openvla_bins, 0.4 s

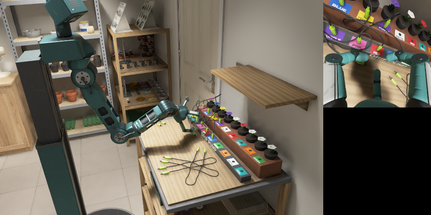R 192 91 1441, 79 51 35, 13 41 -90, 45, tips 0 -31 138, 27 15 139, -27 15 139. Base. Camera 808, -5 -90 -43

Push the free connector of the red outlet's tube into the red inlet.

102 127 155 145 77 199 152 128 116 136 138 133 134 118 133 134 128 128 128
